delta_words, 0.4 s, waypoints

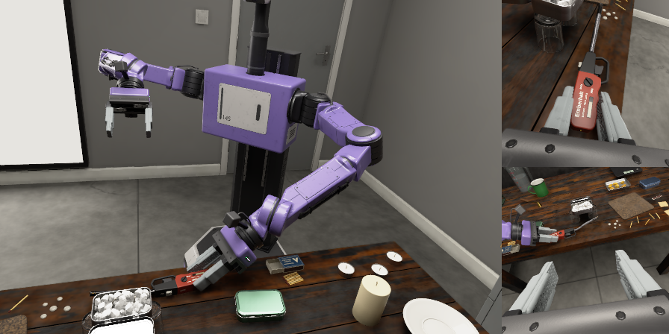R -269 314 791, 21 53 -82, -97 0 -25, 80. L -58 532 545, -73 57 -37, -45 0 89, 33. Camera 553, 5 43 90, 99 -10 0

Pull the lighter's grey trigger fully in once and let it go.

R right 0 tipaway 0 L right 1 up 3 away 1 tipaway 0 open 19
